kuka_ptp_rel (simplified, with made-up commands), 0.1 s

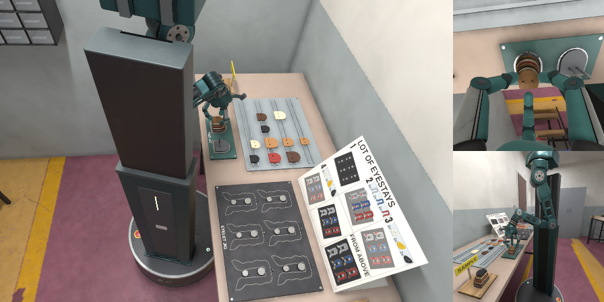R joints 52 -25 141 22 -82 149, 234 -129 72, 0 0 -100, -96 29 0, 40, tips 0 -29 152, 24 14 152, -24 14 152. Torso joints 776. Base. Camera -618 -240 979, 60 4 -80, 19 -98 10

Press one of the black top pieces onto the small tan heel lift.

PTP_REL {A1 0.56, A2 1.20, A3 0.60, A4 0.25, A5 -1.87, A6 0.22}
GRIP(44.5)
